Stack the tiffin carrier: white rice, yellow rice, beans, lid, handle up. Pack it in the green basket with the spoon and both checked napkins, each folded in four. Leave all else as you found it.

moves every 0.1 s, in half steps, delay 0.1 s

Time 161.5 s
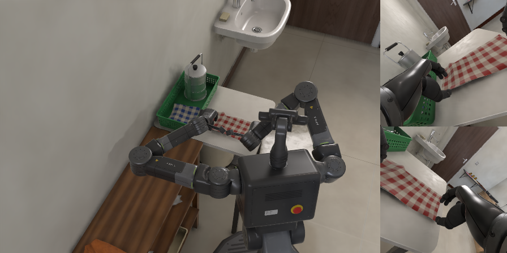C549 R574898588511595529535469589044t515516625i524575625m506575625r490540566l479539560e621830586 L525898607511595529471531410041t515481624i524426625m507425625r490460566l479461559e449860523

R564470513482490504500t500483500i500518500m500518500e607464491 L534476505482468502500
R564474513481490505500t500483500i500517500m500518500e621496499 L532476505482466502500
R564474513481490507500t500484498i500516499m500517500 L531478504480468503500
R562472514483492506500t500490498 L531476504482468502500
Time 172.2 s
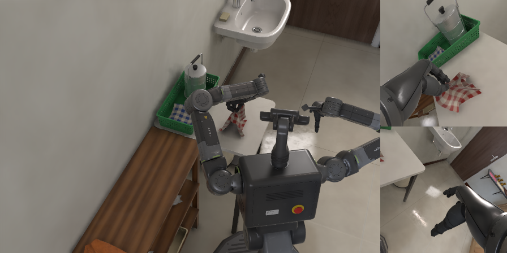C549 R639874589500600500505500600096t515488623i524606624m507606626r490540566l479539560e712842540 L551879614500600500591500459000t514463625i524450626m506449626r490459561l478460555e506819564

L480410503e507446466
L474412503501500502500
L457424509
L438440516501500504500e485470469
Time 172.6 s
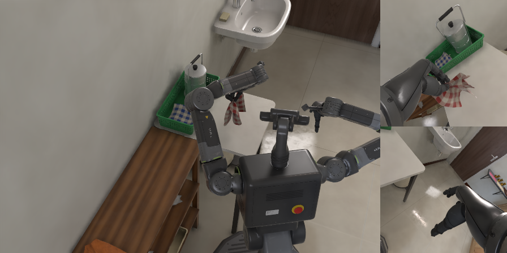C549 R639873589500600500505500600096t515488623i524606624m507606626r490540566l479539560e712842540 L547861615500600500591500459000t514463625i524450626m506449626r490459561l478460555e506809558

L418462521502498506500e474476469
L408480523503498508500e464492477
L404496522502498506500e455508487
L403500525504498505500e455510487
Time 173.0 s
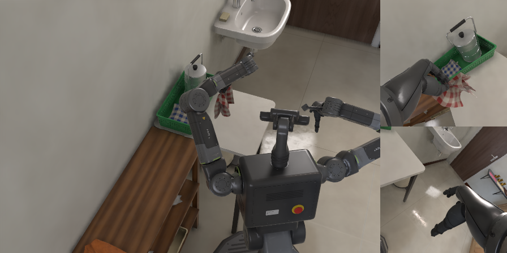C549 R639873589500600500505500600096t515488623i524606624m507606626r490540566l479539560e712842540 L532852619496600501591504459000t514463625i524450626m506449626r490459561l478460555e501805552

L404500524505498507500
L404500524505500507500
L404500524503500508500
L403500525503498508500
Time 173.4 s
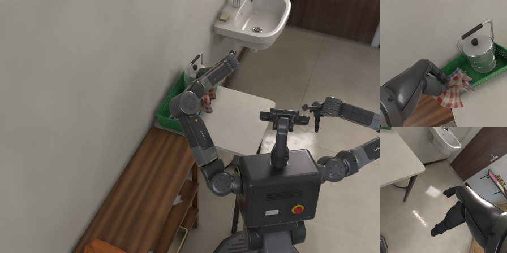C549 R639873589500600500505500600096t515488623i524606624m507606626r490540566l479539560e712842540 L512853625492600503591508460000t514463625i524450626m506449626r490459561l478460555e491808550

L403500525505498507500
L403500525505498507500
L404500522505498507500
L410500522505498507500
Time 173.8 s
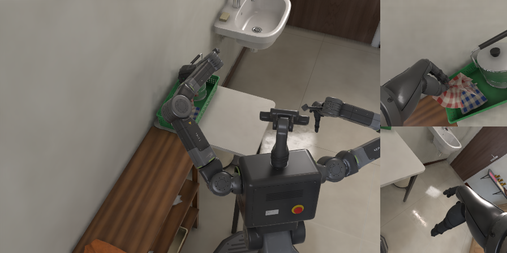C549 R639873589500600500505500600096t515488623i524606624m507606626r490540566l479539560e712843540 L492853631488599505591513461000t514463625i524450626m506449626r490459561l478460555e484812548

L430500517
L453498511501500504500
L478498504
hold
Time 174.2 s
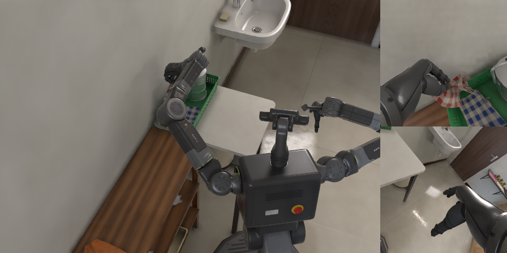C549 R639873589500600500505500600096t515488623i524606624m507606626r490540566l479539560e712843540 L477853635484599506591517462000t514463625i524450626m506449626r490459561l478460555e480815548

hold
L499498498
hold
hold
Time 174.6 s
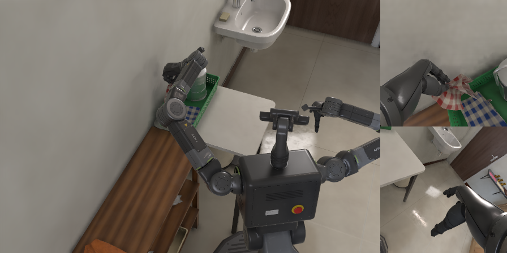C549 R639873589500600500505500600096t515488623i524606624m507606626r490540566l479539560e712842540 L476853635484598506591518462000t514463625i524450626m506449626r490459561l478460555e480816548

hold
hold
hold
hold
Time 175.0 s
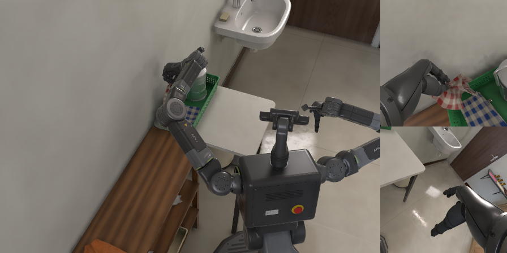C549 R639873589500600500505500600096t515488623i524606624m507606626r490540566l479539560e712842540 L476853635484598506591518462000t514463625i524450626m506449626r490459561l478460555e480816548

hold
hold
hold
hold
